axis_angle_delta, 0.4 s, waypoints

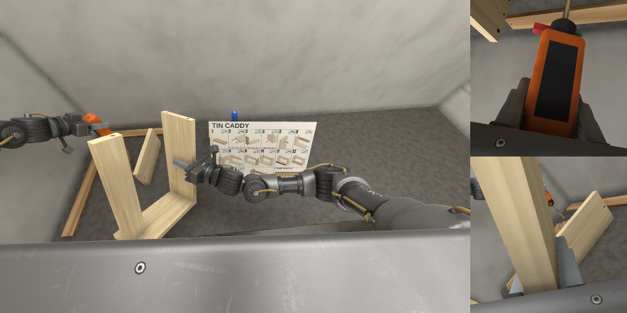R 437 188 233, 47 87 -13, 75 -48 -46, 18. L 634 545 221, 70 -33 -64, 42 91 -1, 42. Base. Camera 120 -1 763, 52 -2 -85, -3 -100 0

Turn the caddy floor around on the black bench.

right position: -4.3 1.0 0.5; rotation: 0.28 0.96 0.00 30.3; gripper: 0.0
left position: -0.1 -0.1 0.2; rotation: 0.67 -0.74 -0.04 0.1; gripper: 3.2
base: 0.0 0.0 0.0
